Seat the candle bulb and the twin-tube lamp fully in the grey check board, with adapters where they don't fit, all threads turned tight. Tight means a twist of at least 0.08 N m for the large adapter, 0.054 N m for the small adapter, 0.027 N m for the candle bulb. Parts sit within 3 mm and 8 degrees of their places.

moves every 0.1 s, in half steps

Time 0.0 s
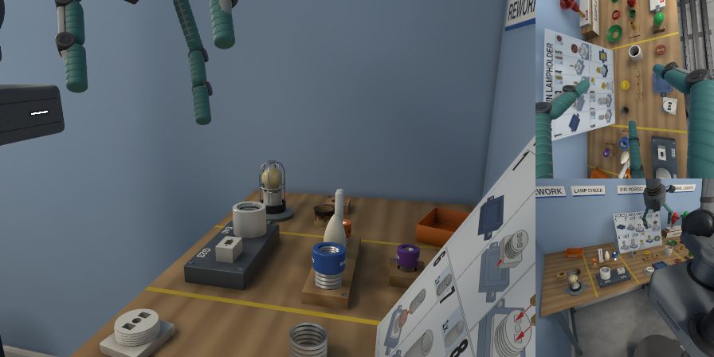C515 R480504339514583446405497470128e422409375

R500500500500500500460
R506504506501496503460
R515508518504488509460
R525512528510478515460
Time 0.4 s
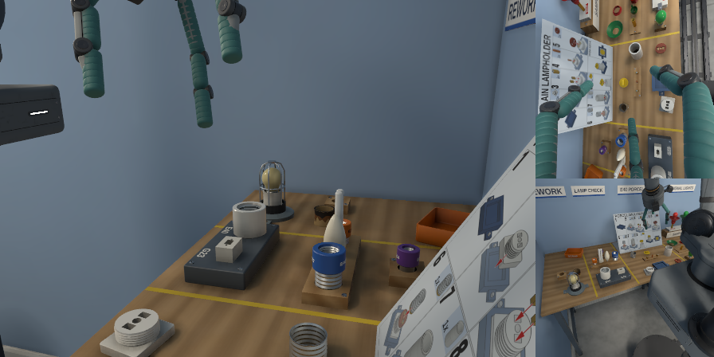C515 R481505341514584447406494466118e423409375

R530516536516470521460
R531518539523464520460
R532518537529460514461
R532518537529456505500
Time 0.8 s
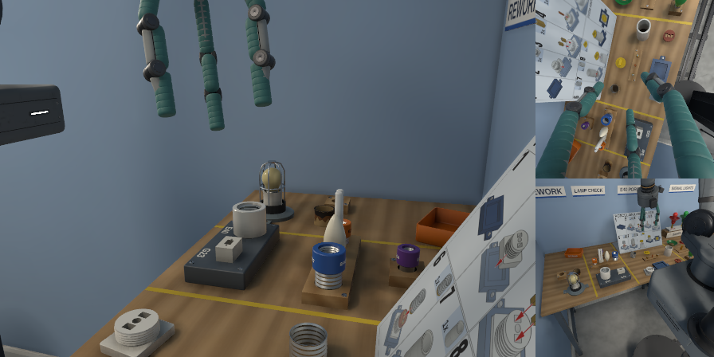C515 R488509349513592464420489442082e428410374

R533516538528456496500
R537516540525456485500
R539516541520458474500
R540516539514468464500
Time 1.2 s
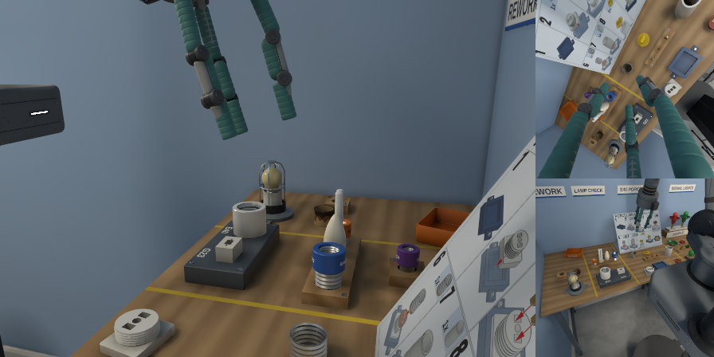C515 R497513358533594489445509417062e425410369

R544514535507482456500
R541512533505492459500
R530512536506496474500
R524512535507498483500
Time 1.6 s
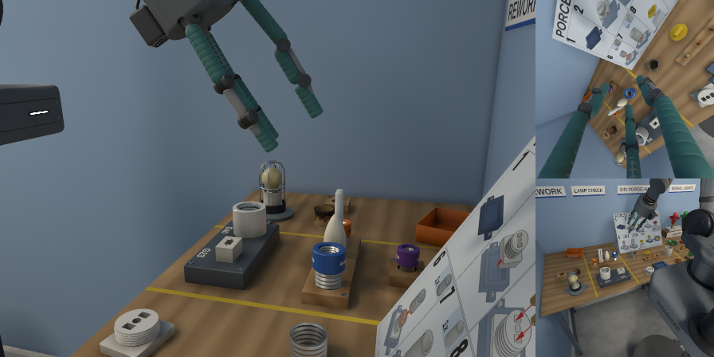C515 R505516366555583496455526414062e425409372

R520510533506498485500e525502521
R520506525504498486500e520506498
R521510519502500489500e523510488
R534526536506498501500e547518499
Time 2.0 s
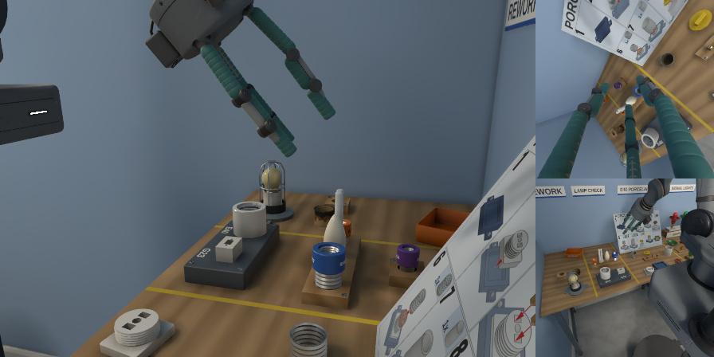C515 R510518371562578498458531415062e431410373

R547542555509498517500e567524511
R545550554508498535500e575532514
R531550541503498546500e577540515
R520550530501498549500
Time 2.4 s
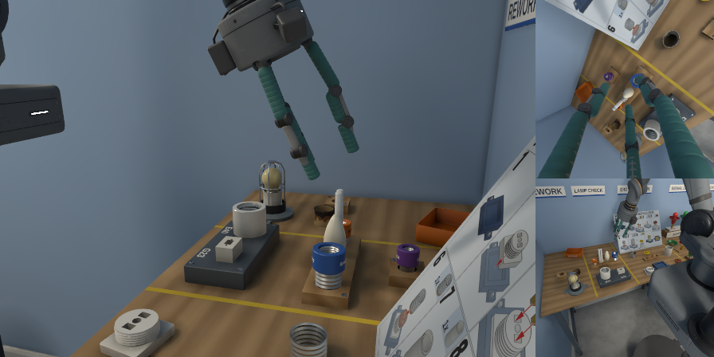C515 R519529381538592502452522415062e447417377

R512554523499500550500
R511562520497500549500
R511570518495500544500
R508578514497502529500
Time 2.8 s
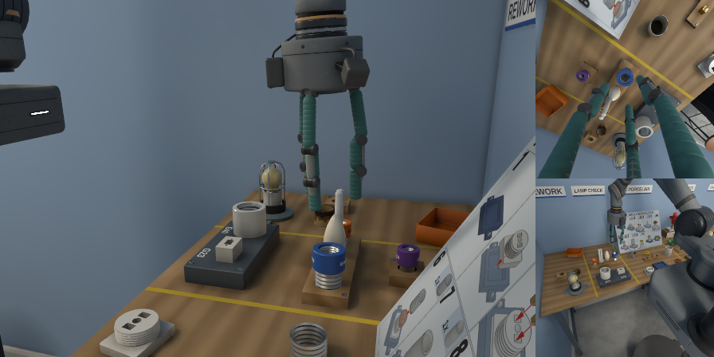C515 R521544386504600500448502415062e468433383

R505580507498502515500
R502564504
R502544501
R502520501
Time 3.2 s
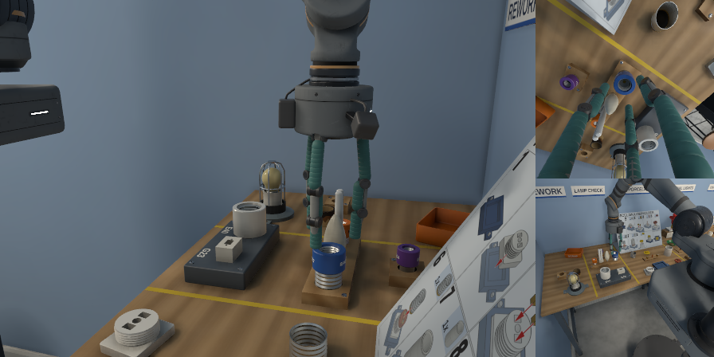C515 R522557386499600500447500415062e477444385

R500506500
hold
hold
R500510496
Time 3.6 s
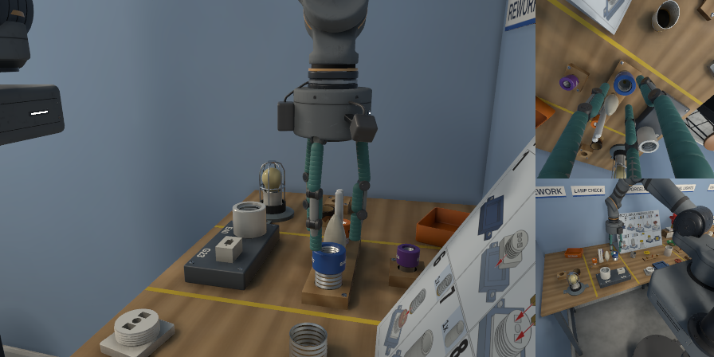C515 R522557386500600500447500415062e477444385

R502522492
R502532492
R501538494
R502532497
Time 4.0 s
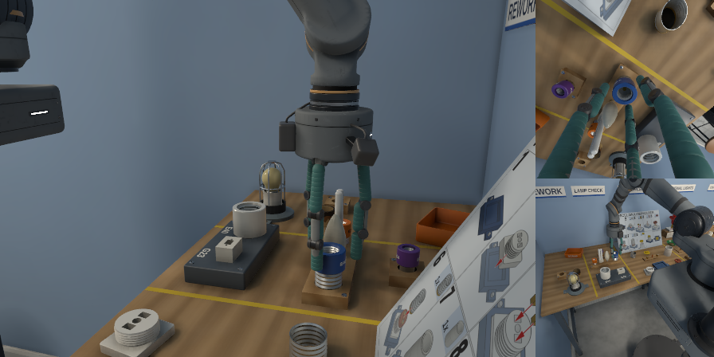C515 R522564385500600500447500415062e480448384

R501522498
R500510500
hold
hold
R500500500500500500481
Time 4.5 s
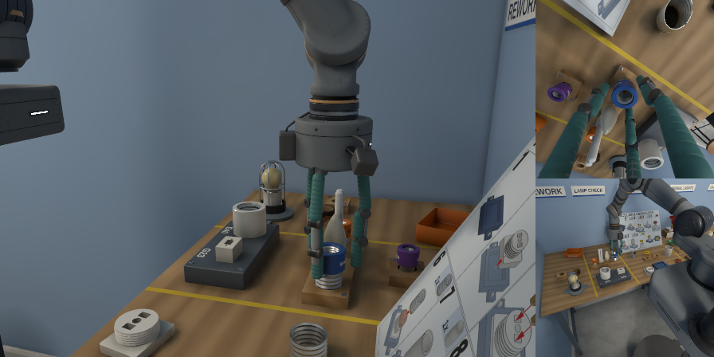C515 R522566385500600500447500415062e480450384

hold
hold
hold
hold
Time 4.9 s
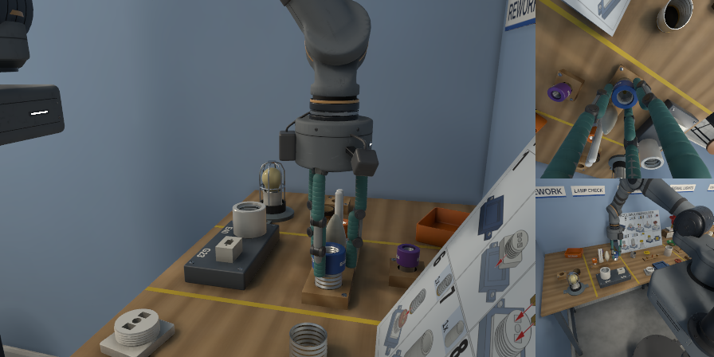C515 R522566385500600500447500415046e481450384

hold
hold
hold
R500480500
R499458502500498500500
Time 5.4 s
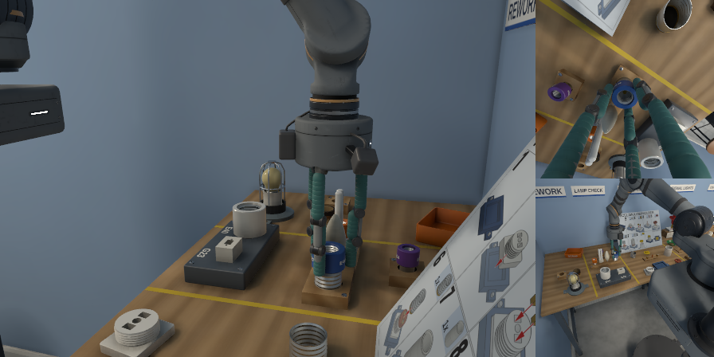C515 R522565385500600500447500415046e480449384

R493442508500494500500
R487434518500488500500
R474434536499482502500
R459444555499478502500
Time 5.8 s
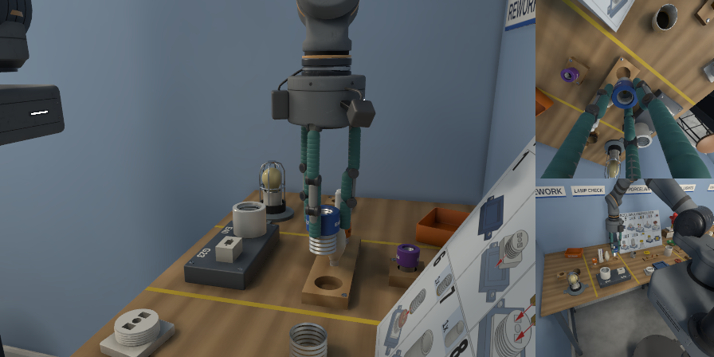C515 R519551389501600500454500411046e474439386

R450458570499474502500
R444468576501472503500
R443474578501472503500
R442480580502472501500
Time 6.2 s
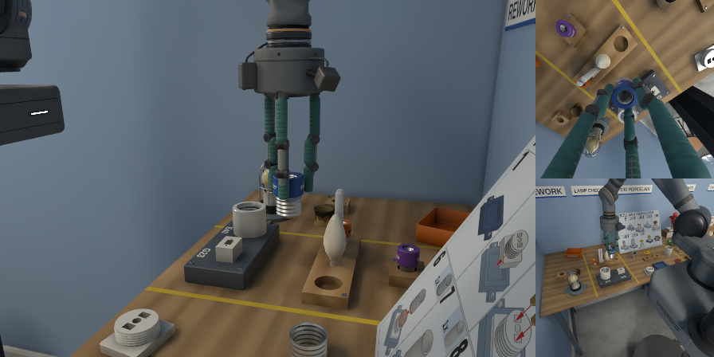C515 R507543405501600500474500404046e465429395

R441484581502472501500
R443488578501474503500
R452498567499478502500
R463512552499484502500
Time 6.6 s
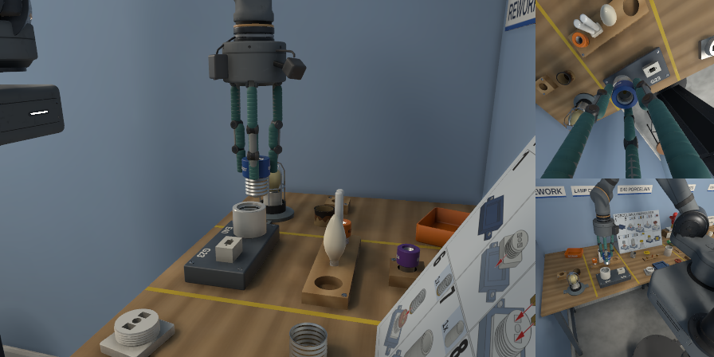C515 R495541422501600499493499400046e458425404

R477522531502490501500
R490524513502496501500
R496516502
hold
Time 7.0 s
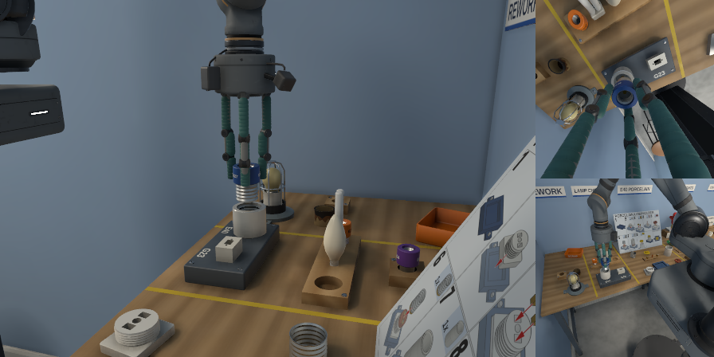C515 R492546426500600500497500400046e459427408

R500500500
hold
hold
R503502502
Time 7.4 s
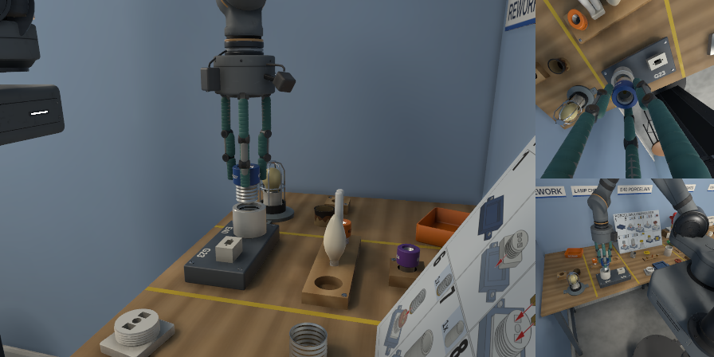C515 R492546426500600500497500400046e459427408

R506504506
R504508505
R501510503
R500508500
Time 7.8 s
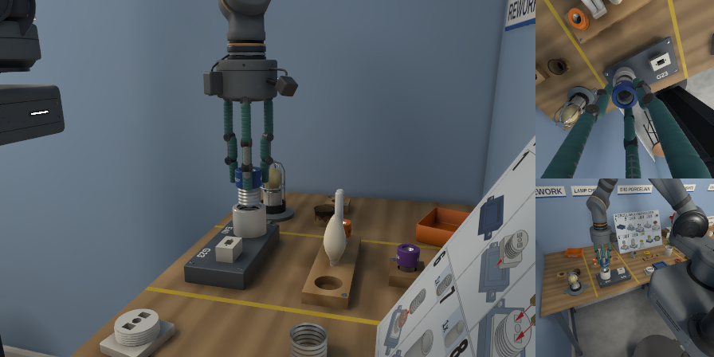C515 R493547427500600500497500400046e460428409

R500508500
R500510500
R500510500
R500508500
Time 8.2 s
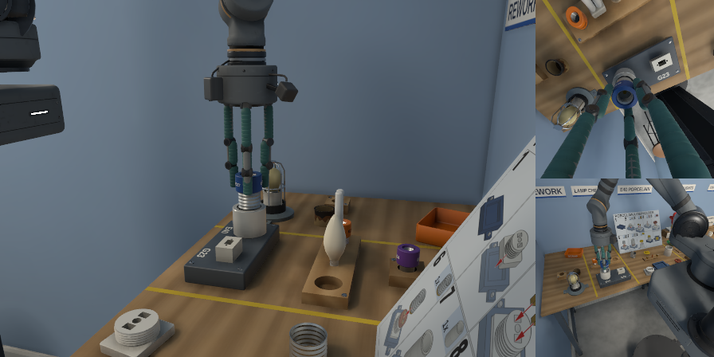C515 R493550427500600500497500400046e461429410

R500508500
R500510500
R500510500
R500508500
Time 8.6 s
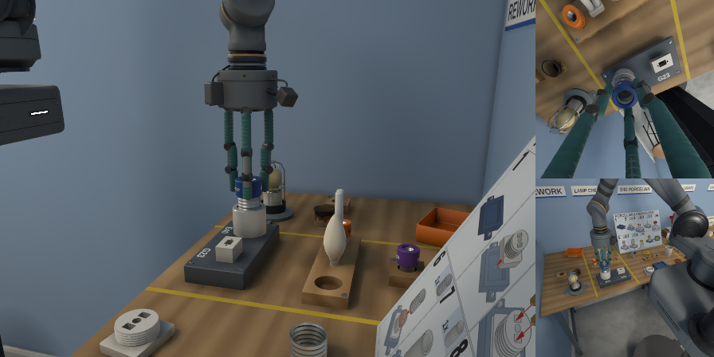C515 R493551427499600499497499400046e462430411

R500500500500500500500
R500500500500500500500
hold
hold
hold
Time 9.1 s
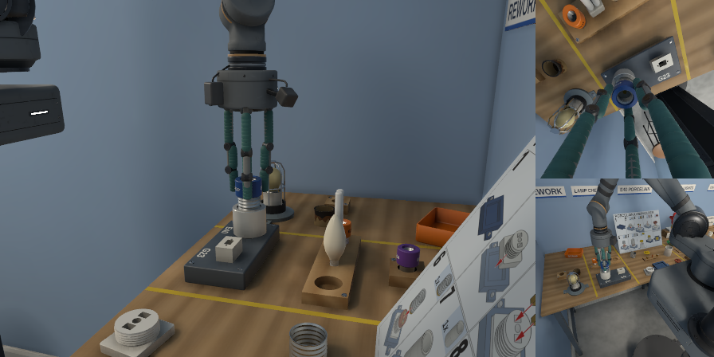C515 R493551427499600499497499400046e462430410

hold
R500500500501514498500
R500500500501534498500
R500500500501564498500
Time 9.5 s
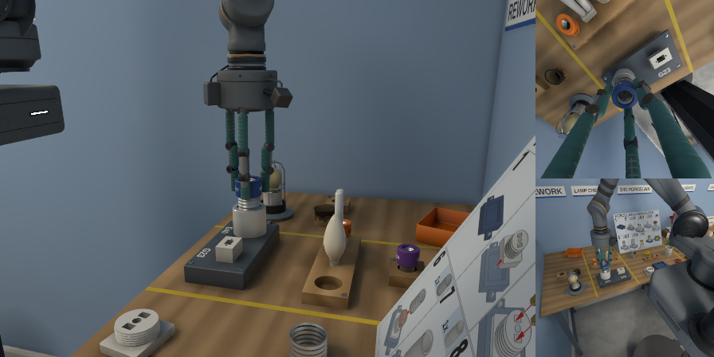C515 R493551427500600500479500402046e462430410

R500502500499590497500
R500502500498600499500
R500502500498602499500
R500502500498602499500
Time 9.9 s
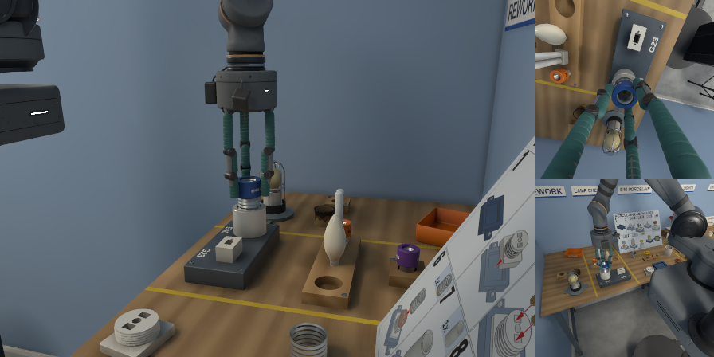C515 R493552427500600500418500443046e462430411

R500502500498602499500
R500502500498602499500
R500502500498602499500
R500502500498602499500
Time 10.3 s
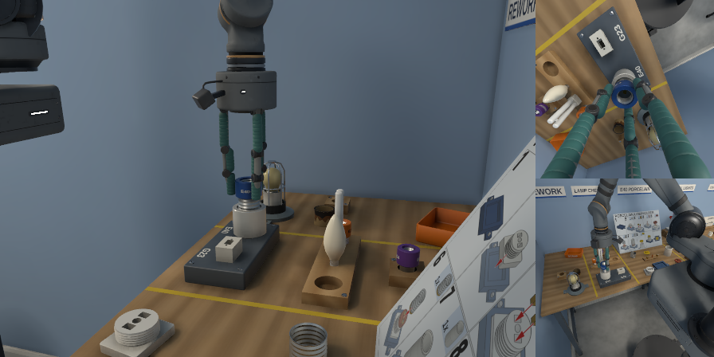C515 R493552427500600500401500517046e463429412

R500502500498604499500
R500502500498604499500
R500502500497602501500
R500502500499602502500
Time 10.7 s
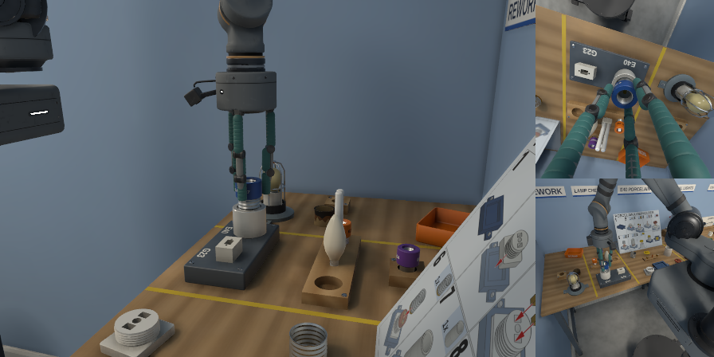C515 R493552427500600500442500581046e463429413

R500502500500602500500
R500502500498602499500
R500502500497604501500
R502502501497604501500
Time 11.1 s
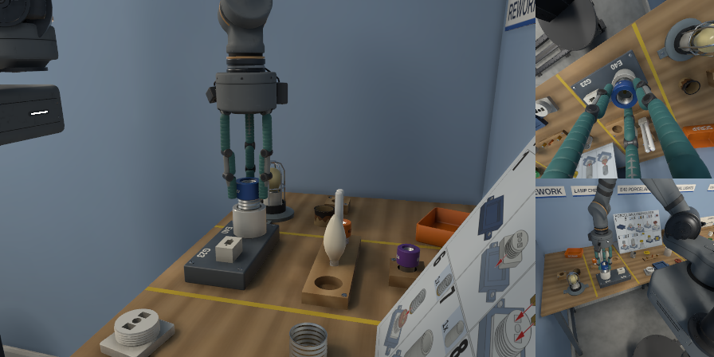C515 R493552427500600500516500599046e464428414

R502502501500602500500
R502502501500602500500
R502502501498602499500
R502502501498602499500
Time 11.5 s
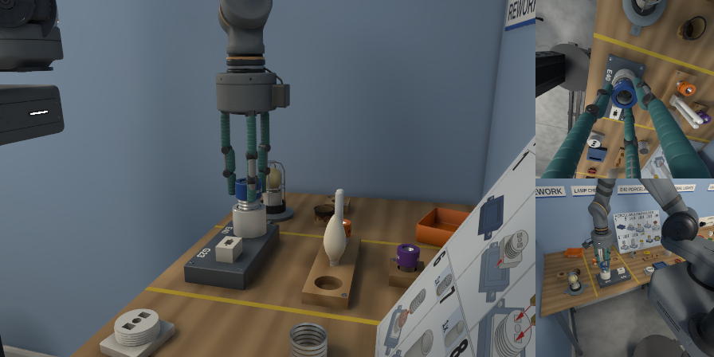C515 R493552427500600500581500559046e464428415

R502502501498602499500
R502502501498604499500
R502502501498604499500
R502502501498602499500
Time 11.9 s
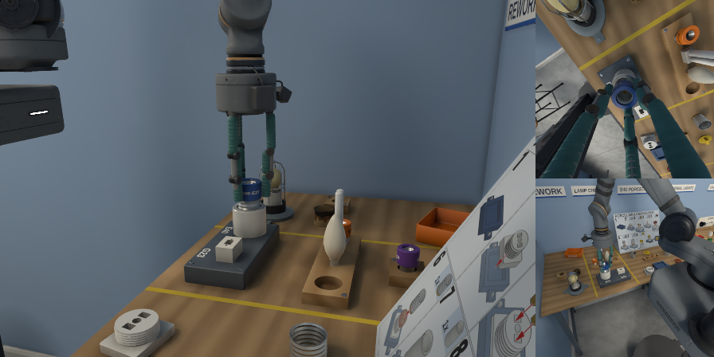C515 R493553427501600500599499485046e465427417

R502502501497602501500
R502502501499602502500
R502502501500596500500
R502500501498560499500
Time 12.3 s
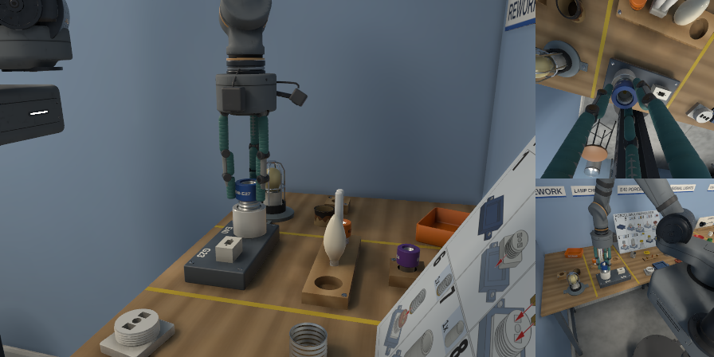C515 R493553427500600500565500424046e465427418

hold
R502500501500502500500
hold
hold
R502500501500500500510
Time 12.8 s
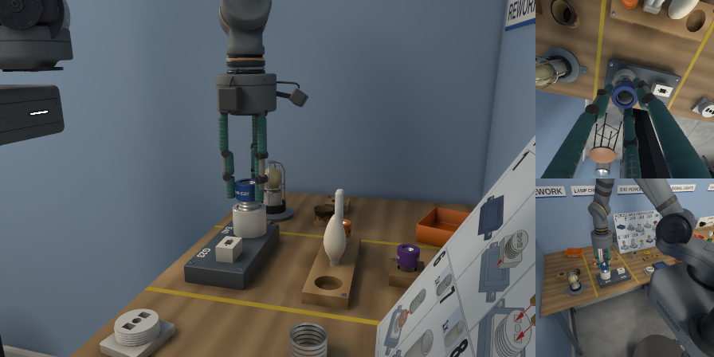C515 R493553427500600500562500421046e465427418

R502500501500500500509
hold
hold
R498500499499492502500
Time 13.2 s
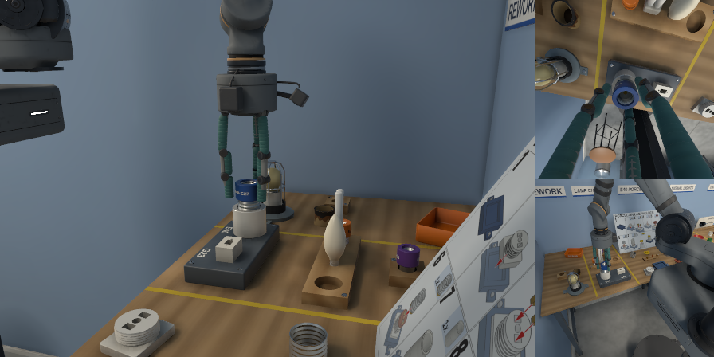C515 R493553427500600500562500422055e465427419

R498500499500456500500
R500502500502416501500
R498500499502396501500
R500500500502394501500
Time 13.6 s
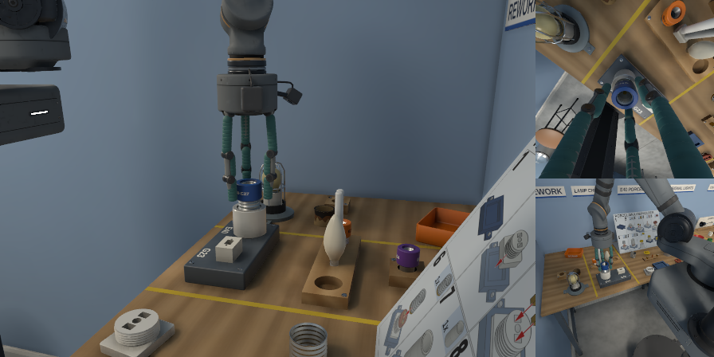C515 R493553427500600500596500473055e465428418

R500500500500394500500
R500500500500392500500
R500500500502392501500
R500500500502394501500
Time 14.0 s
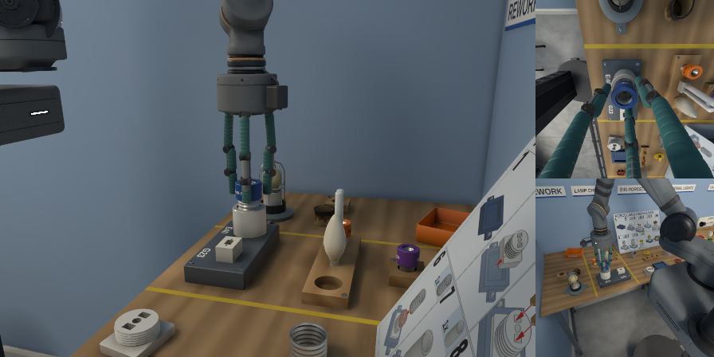C515 R493553427500600499586500552055e465428417

R500500500502394501500
R500500500502394501500
R498500499502394501500
R500500500502394501500
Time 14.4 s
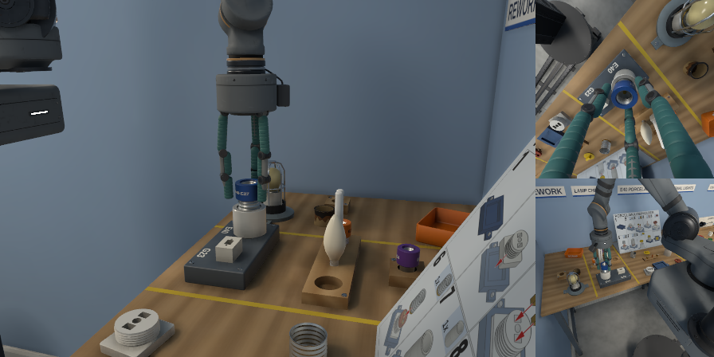C515 R493553427500600500522500598055e464428415

R500500500502394501500
R500500500502394501500
R500500500502394501500
R500500500502394501500
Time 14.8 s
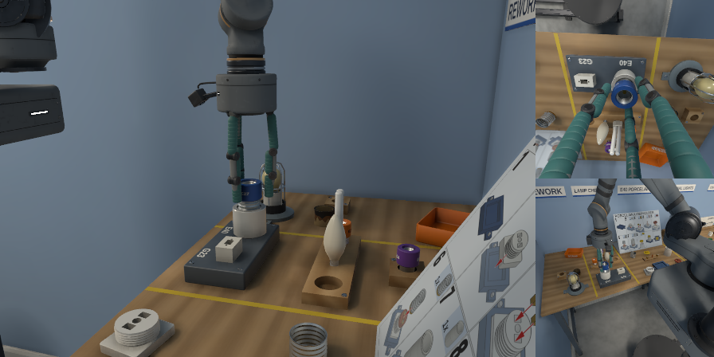C515 R493553427500600500445500583055e464429414

R500500500502394501500
R500500500502394501500
R500500500502394501500
R500500500500394500500
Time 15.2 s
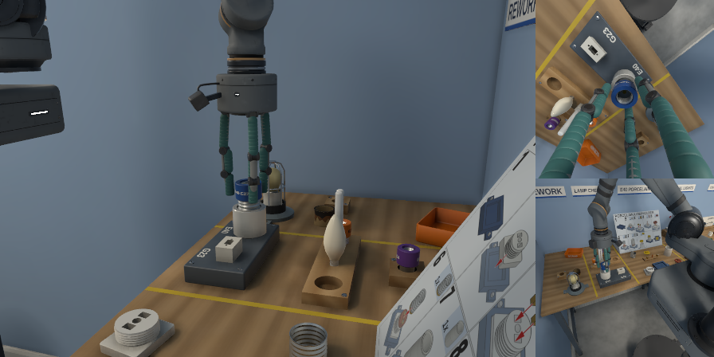C515 R493553427500600500402500518055e464430413

R500500500500394500500
R500500500502400501500
R500500500502438501500
R501500498500478500500
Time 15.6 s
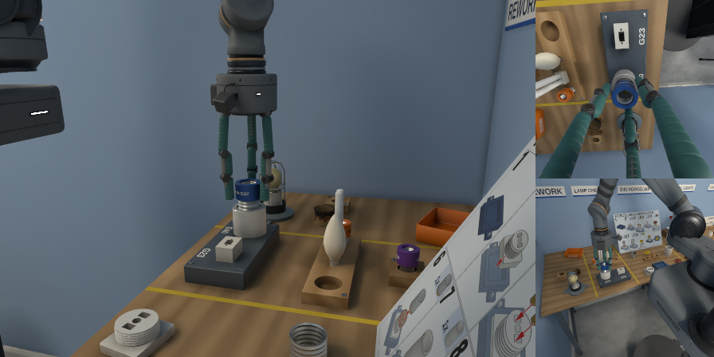C515 R493553427500600500407500462055e463430412

hold
R499500502500502500488
hold
hold
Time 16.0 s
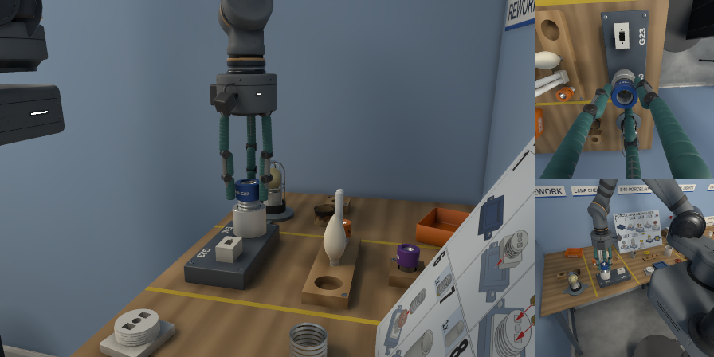C515 R493553427500600500408500461047e463430412

hold
R500500500500506500500
R500500500500546500500
R500502500498588499496
